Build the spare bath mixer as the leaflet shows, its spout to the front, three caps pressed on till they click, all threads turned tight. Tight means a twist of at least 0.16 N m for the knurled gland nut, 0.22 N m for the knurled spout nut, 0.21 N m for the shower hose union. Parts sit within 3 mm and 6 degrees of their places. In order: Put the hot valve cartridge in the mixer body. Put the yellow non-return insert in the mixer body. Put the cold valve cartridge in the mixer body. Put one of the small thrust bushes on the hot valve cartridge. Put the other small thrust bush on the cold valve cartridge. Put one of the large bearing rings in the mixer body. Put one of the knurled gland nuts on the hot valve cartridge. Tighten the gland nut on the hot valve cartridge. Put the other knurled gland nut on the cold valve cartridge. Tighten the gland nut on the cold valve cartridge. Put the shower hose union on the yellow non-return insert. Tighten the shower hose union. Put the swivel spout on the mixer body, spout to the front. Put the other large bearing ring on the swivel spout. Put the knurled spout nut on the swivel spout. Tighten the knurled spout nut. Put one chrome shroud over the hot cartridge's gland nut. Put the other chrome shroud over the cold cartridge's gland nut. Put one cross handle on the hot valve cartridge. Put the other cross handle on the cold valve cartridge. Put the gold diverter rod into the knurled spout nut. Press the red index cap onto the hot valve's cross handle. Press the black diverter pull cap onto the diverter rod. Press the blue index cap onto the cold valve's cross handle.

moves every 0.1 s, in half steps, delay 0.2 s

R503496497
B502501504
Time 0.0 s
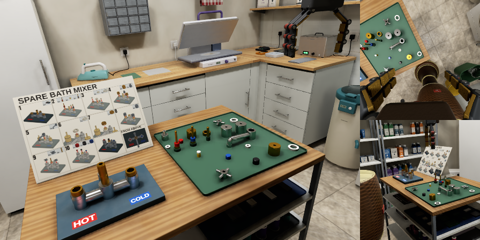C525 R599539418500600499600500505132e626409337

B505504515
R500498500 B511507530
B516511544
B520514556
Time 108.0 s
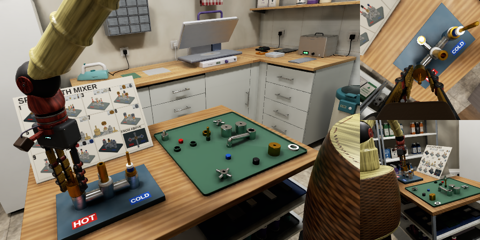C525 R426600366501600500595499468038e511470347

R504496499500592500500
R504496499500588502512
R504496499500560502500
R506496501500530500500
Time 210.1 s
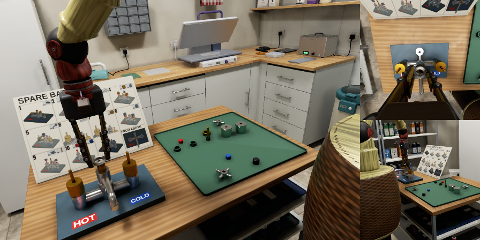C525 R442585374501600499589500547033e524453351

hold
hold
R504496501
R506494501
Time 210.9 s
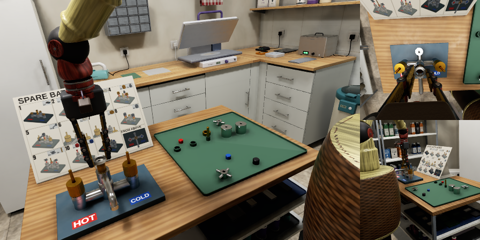C525 R442585375501600499589499546033e524453351

R502498500
hold
R504500499
R504500499
R504502499
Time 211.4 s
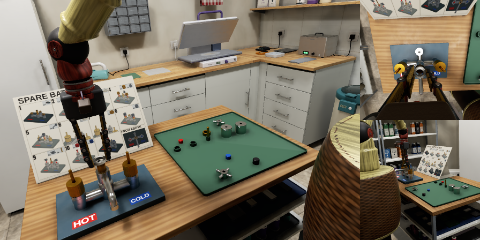C525 R442586375501600499589499546033e524453351

R504504499
R504504499
R502502500
R502500500
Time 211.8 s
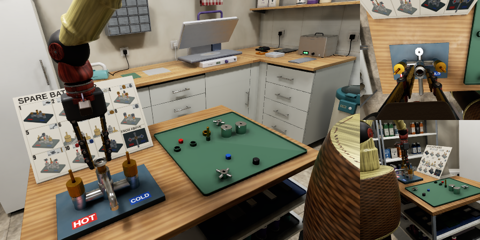C525 R442587374501600499589499546033e523454351

R504502499
R504502499
R504504499
R504506499
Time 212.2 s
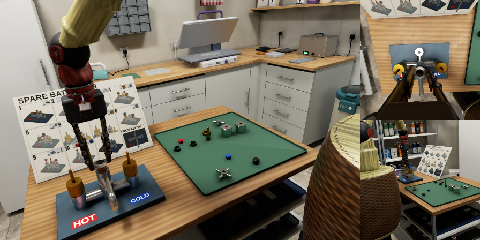C525 R442588374501600499589499546033e523454351

R504508499
R504508499
R504506499
R504506499
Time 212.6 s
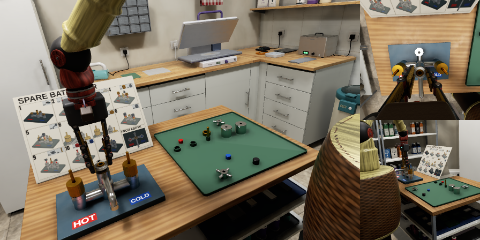C525 R442590374501600499589499546033e522456351

R502506500
R502504500500500502513
R504500499
R504498499500500500500
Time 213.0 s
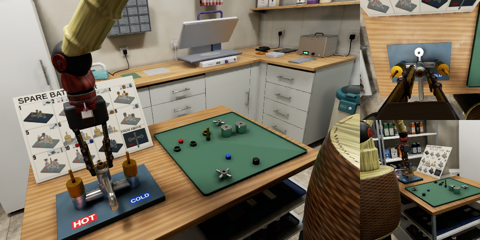C525 R442592375501600500589500546033e522457351

hold
hold
hold
hold
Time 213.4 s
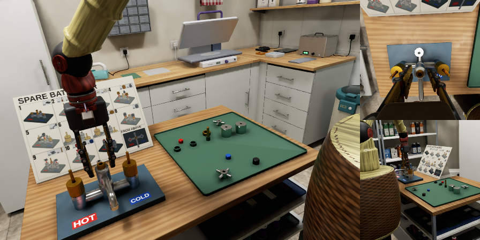C525 R442593375501600500589499546046e521457351

hold
R504496499
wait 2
R504478499
R504460501
R511438510
R526434521
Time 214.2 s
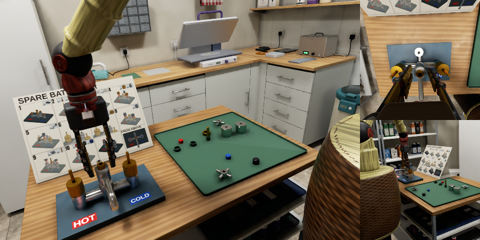C525 R442590375501600500589500546046e523454351

R543444543
R562466563
R574492579
R578508584
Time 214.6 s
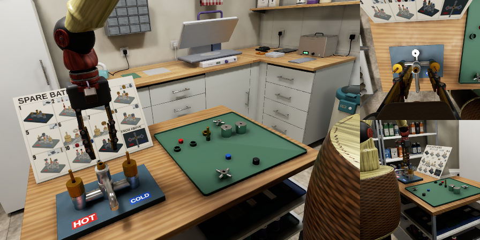C525 R448579381500600500589500546046e531446354

R579520582
R577524580
R577524580
R577524582
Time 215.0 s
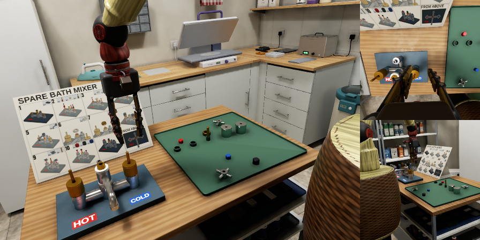C525 R464582398500600499589500546046e537444363

R579524582
R579524582
R579524582
R579524582
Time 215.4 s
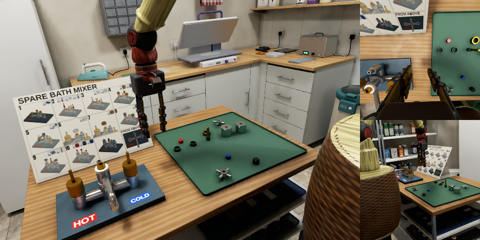C525 R480588415500600499589500546046e544445373

R579524582
R577526582
R577526582
R577524582
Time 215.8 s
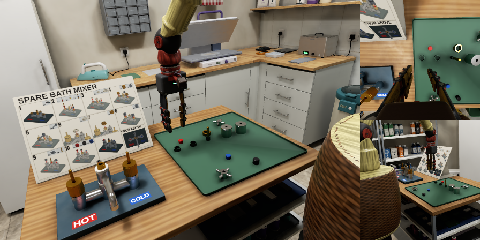C525 R496593432500600499589501546046e550448384

R577526580
R574530579
R566530571
R555530557
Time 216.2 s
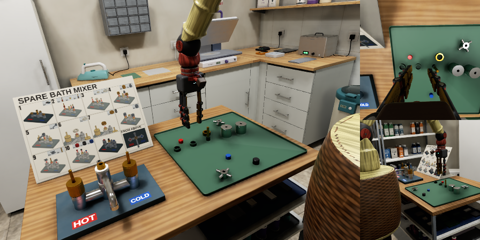C525 R512600449500600498589501546046e557453395

R537526536
R521522520
R508510508
hold
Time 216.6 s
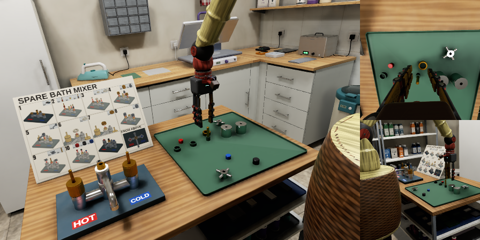C525 R522607460500600498589501546046e560459401

hold
R503496497
hold
hold
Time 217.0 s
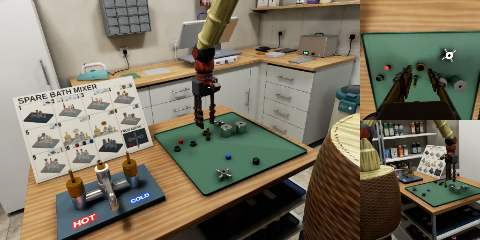C525 R522608460500600499589500546046e560459401

R504508501
R507520502
R507534502
R504540501
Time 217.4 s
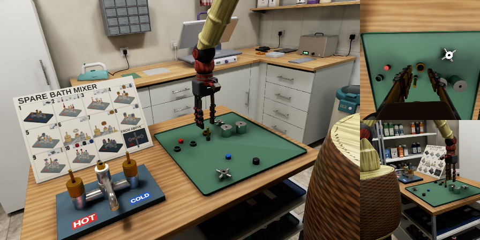C525 R523609460501600499589500546046e560461402

R502534500
R502520500502500501474
R501508498
R503502497
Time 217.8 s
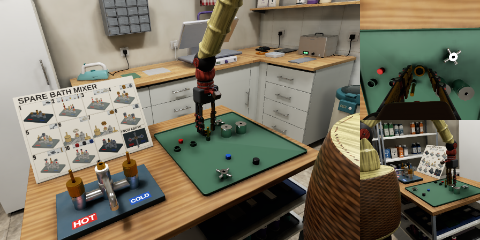C525 R523617461501600499589500546046e558466405

hold
hold
hold
hold
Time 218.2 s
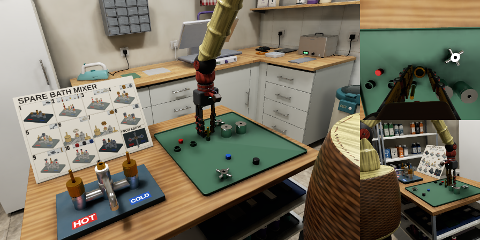C525 R523618461500600500589500546036e558466405

hold
hold
R504484499
R501468498
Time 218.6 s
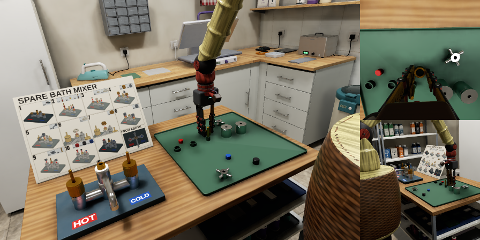C525 R523618461500600500589500546032e558466405

R496440493
R488422482500498500500
R471412466
R457420449498498499500
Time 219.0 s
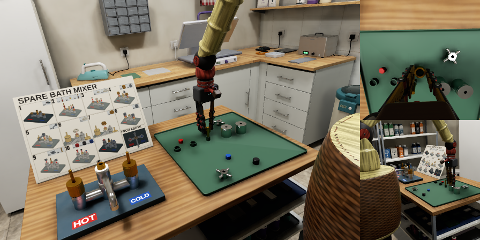C525 R522610460500600500589500546032e559458400

R443436435498496499500
R438450429
R432464424498496500500
R432472422498494500500
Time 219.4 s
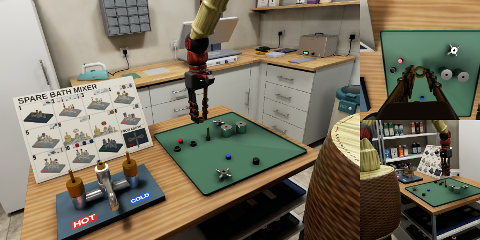C525 R512595449501600500587499548032e556449390

R431476420
R431476420500496502500
R429478420500494502500
R431478420498494500500
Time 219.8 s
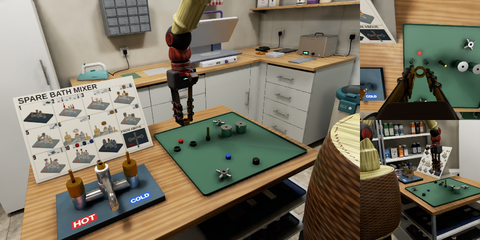C525 R497590433501600500586499551032e550445380

R432478422498496500500
R432478422498496500500
R432478422499496502500
R431478420499496502500
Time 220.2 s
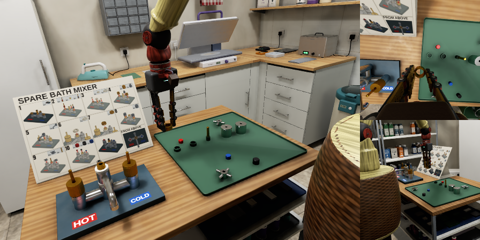C525 R482586417501600500584499554032e543444371

R431476420499496502500
R431476420498494500500
R431478420498494500500
R431482420
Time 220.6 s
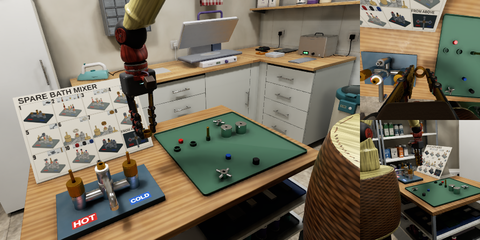C525 R466582400501600500582499557032e537444362

R430484422499496502500
R432490424
R442504432500496500500
R456516445500496500500
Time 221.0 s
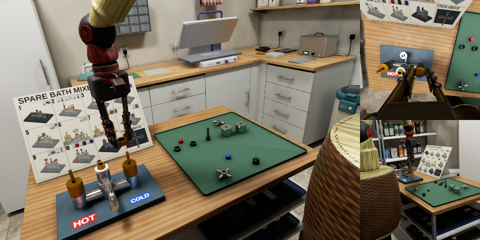C525 R451579384501600500580499560032e530447354

R476522467
R490518486
R500510498
hold
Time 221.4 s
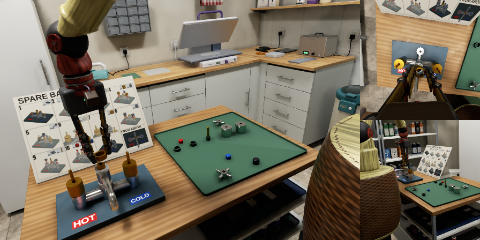C525 R442583374502600500579499561032e524452350

hold
hold
hold
R504498499
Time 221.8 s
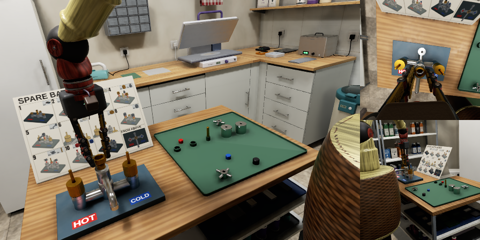C525 R442585374501600500579499561032e524452350

R504502499
R504506499
R504506499
R504502499
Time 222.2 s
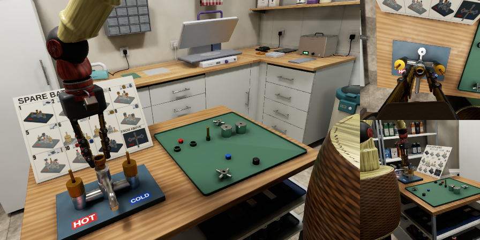C525 R442586374501600500579499561032e524453351

R504500499
R504500499
R504500499
R502500500
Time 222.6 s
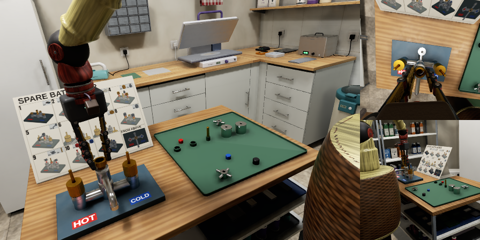C525 R442587374501600500579499561032e523454351

R502502500
R504504501
R504504501
R504502499
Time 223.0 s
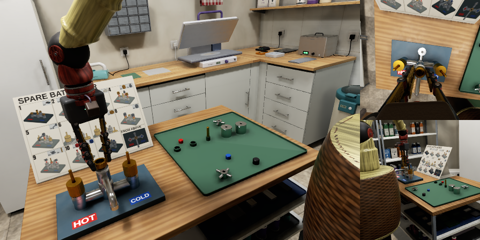C525 R442588374501600500579499561032e523454351

hold
hold
R504502499500542500500
R504502499500584500500
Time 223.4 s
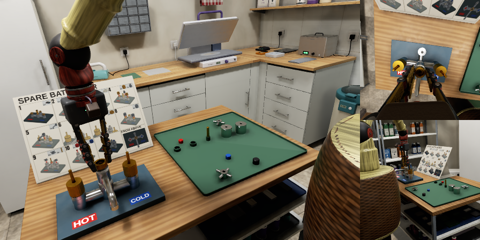C525 R442588374501600500579499561032e523455351

R504502499500604500500
R504502499500606500500
R502502500500606500500
R502502500500606500500
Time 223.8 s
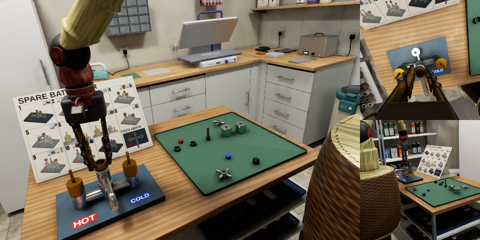C525 R442588374501600500600499509032e523455351

R502502500502608500500
R502502500502608500500
R502502500500606500500
R502502501500606502500
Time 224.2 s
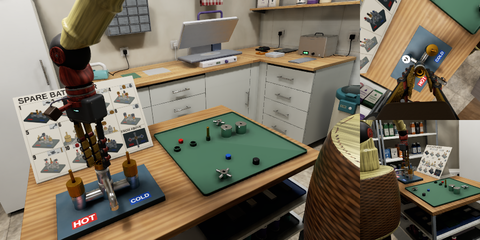C525 R442588374501600500578499437032e522455351

R502502501500608502500
R502502501500602500510
R502502501500568500509
R502502501502532500500
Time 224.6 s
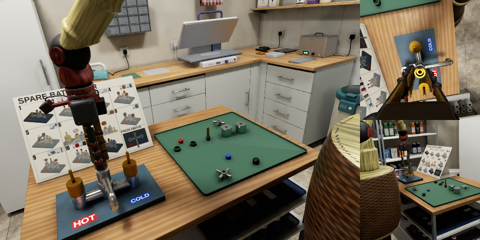C525 R442588374501600499513499401032e522455351

hold
hold
R504494499500500502500
hold
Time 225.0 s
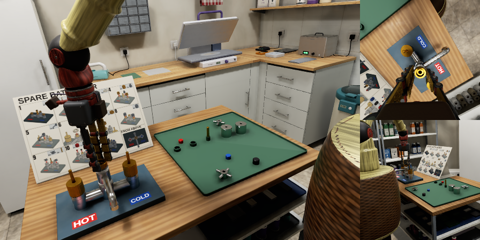C525 R442590375502600500491500400041e522456351

hold
hold
hold
hold
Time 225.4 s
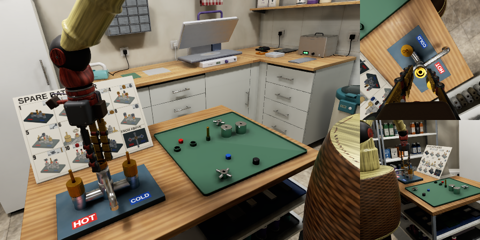C525 R442589374501600500491500400041e523455351

hold
R504494499500458500500
R504494499500414500500
R504496499500392500500
